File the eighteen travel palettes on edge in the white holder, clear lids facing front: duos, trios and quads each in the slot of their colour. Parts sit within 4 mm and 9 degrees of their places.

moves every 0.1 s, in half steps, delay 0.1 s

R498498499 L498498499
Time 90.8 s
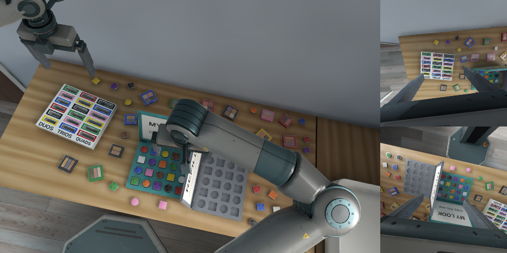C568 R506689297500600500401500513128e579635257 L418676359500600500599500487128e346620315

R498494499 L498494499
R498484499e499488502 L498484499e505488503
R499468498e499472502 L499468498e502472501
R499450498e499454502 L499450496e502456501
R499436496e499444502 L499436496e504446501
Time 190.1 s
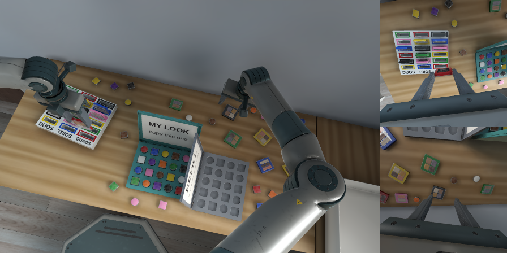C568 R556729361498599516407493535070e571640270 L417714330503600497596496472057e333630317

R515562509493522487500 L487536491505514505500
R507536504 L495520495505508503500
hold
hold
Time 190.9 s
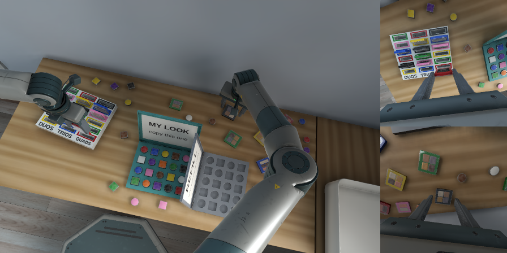C568 R559740363506599511411500546070e566644275 L416720328500600500593500464057e333632318

R499502498 L498506499
R499508498 L498516499
R499518498 L498534499
R499524498 L498548499e506528500
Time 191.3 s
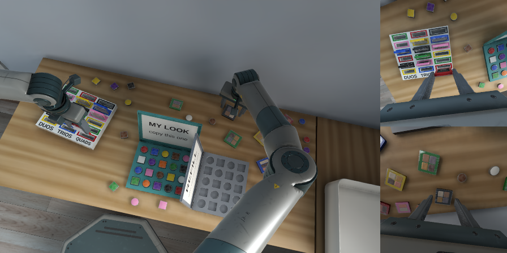C568 R559741363506599511411500546070e566645275 L415721329500600500593500464057e333634317

R500528500 L498556499e506530500
R500528500 L498556499
R500522500500498500500 L499550498
R498516501 L499544496
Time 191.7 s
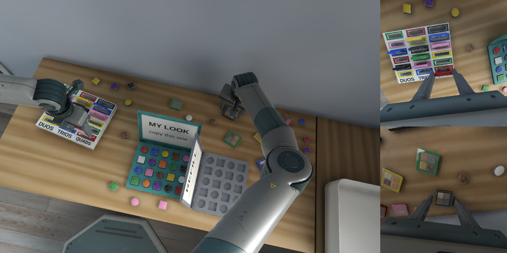C568 R559745363506599511411500546070e564648276 L415730329500600500593500464057e334638317

L499530498
R498502499500500500500
L498508499
hold
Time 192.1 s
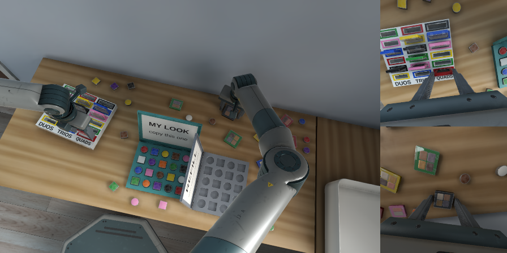C568 R559747363506599511411500545070e564648277 L415735328500600500593500464057e335641317

R499498498500500500476 L498502499502500499510
R499498498 L498502499501500498508
hold
L499498498500500500500
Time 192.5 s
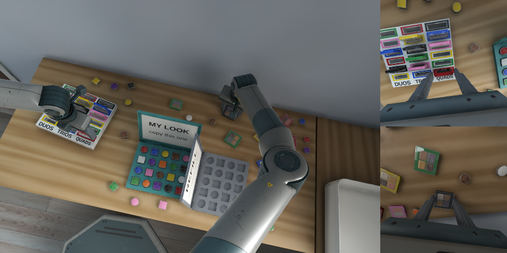C568 R559747363506599511411500545057e564648277 L415735328500600501593500464065e334641317

R499496496 L499496498
R499488496501502502500 L499488498
R499476498501506502500 L499480498
R498460499502514506500 L502464499499496496500
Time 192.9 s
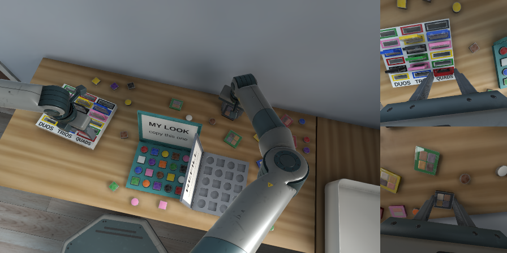C568 R559747363505599511411500546057e564648276 L415735328500600500593500464065e335641317

R498446499503522510500 L506450500497490495500
R498438499504532514500 L515434502496482493500
R497434497503540518500 L526426504494476491500e501466504
R497434497504546522500 L537424507493470489500e508464506
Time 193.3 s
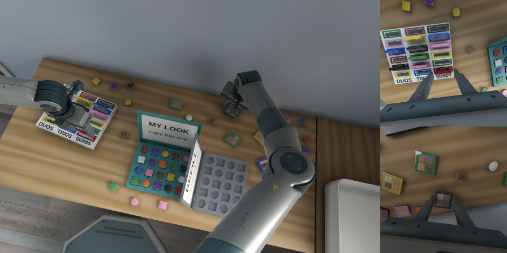C568 R559740363502599512416496554057e566645275 L416728329502600499595498468065e334638317

R499432498502548522500 L546428509491464488523e512470507
R499432498502548522500e515476488 L554432509489462488500
R498432499500548523500e512476491 L561436511488462487500
R498432499500548523500e512474491 L563440513488462487500
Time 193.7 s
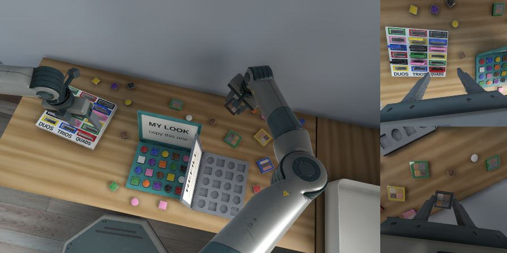C568 R559729363493599513435485575057e571640271 L424716330509599495599490488088e336632319

R497434497498548523500 L568444513488462487500
R495434497498548523500 L568446513487462489500
R495434495496548524500 L571446512485462489500
R495432495496548524500 L571448512485462489500
